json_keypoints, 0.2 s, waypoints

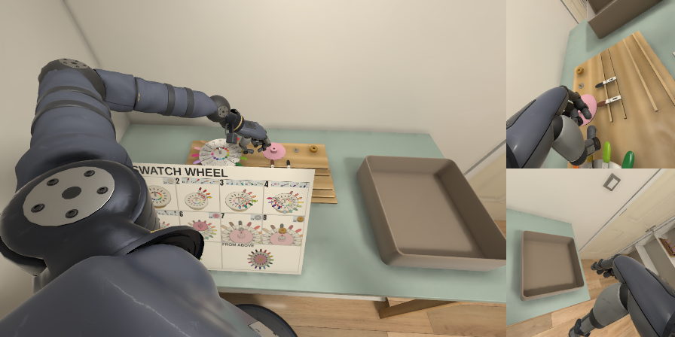R 475 -183 416, 0 0 -100, 100 0 0, 96, tips 15 -12 123, 21 106 124, 4 106 125, -13 107 122, -28 104 102. L 501 403 72, 2 -1 -100, -84 54 -2, 3, tips 17 -33 107, 18 -61 108, 7 -43 74, -10 -40 66, -22 -39 59. Base. Head 43 51. Camera 106 51 645, 46 42 -78, 68 -74 0
{"right": {"points": [474.7, -182.7, 536.5, 416.6, -182.6, 416.5, 532.6, -182.8, 416.5], "thumb": [14.9, -12.0, 123.1], "index": [21.1, 105.6, 124.2], "middle": [3.9, 106.3, 125.3], "ring": [-12.5, 106.7, 121.6], "little": [-28.1, 104.4, 102.2]}, "left": {"points": [499.4, 403.5, 191.5, 491.4, 409.1, 71.3, 511.2, 396.4, 71.7], "thumb": [17.4, -33.4, 106.6], "index": [18.0, -60.7, 108.1], "middle": [6.6, -43.1, 74.0], "ring": [-9.5, -39.8, 66.2], "little": [-21.6, -39.3, 59.4]}, "base": [0.0, 0.0, 0.000], "head": [0.742, 0.897]}

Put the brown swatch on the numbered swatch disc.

{"right": {"points": [474.9, -182.9, 537.0, 416.8, -182.8, 417.1, 532.8, -182.9, 417.0]}, "left": {"points": [519.0, 360.5, 172.3, 512.1, 367.4, 52.2, 529.4, 351.5, 52.6], "thumb": [17.2, -33.5, 106.9], "index": [17.8, -60.5, 108.0], "middle": [6.6, -43.2, 74.2], "ring": [-9.6, -39.8, 66.3], "little": [-21.3, -39.4, 58.7]}, "head": [0.740, 0.896]}
